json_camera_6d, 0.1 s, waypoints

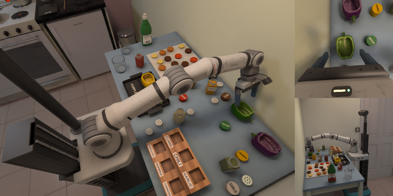R 517 5 767, 24 81 54, -89 40 -21, 102. Base. Camera 787, -7 -56 -83
{"arm": {"position": [0.517, 0.005, 0.767], "rotation": [0.385, 0.429, -0.817, -0.891, 0.404, -0.208], "gripper": 0.102}, "base": [0.000, 0.000, 0.000]}

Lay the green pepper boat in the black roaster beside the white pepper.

{"arm": {"position": [0.519, 0.030, 0.781], "rotation": [0.388, 0.428, -0.816, -0.890, 0.404, -0.211], "gripper": 0.102}, "base": [0.000, 0.000, 0.000]}
